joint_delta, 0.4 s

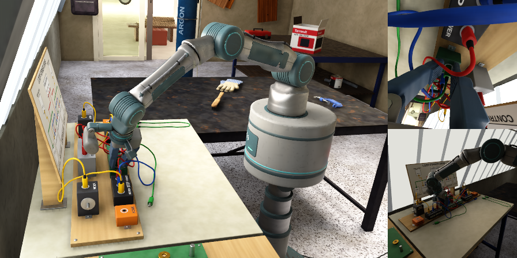R joints -31 66 56 -29 66 123, 695 276 64, 17 -42 -89, 97 23 7, 20. Torso joints 250. Base. Camera 630 1396 655, -15 -91 -38, -99 13 7

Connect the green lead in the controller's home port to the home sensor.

R493480496508520483500 B500500500
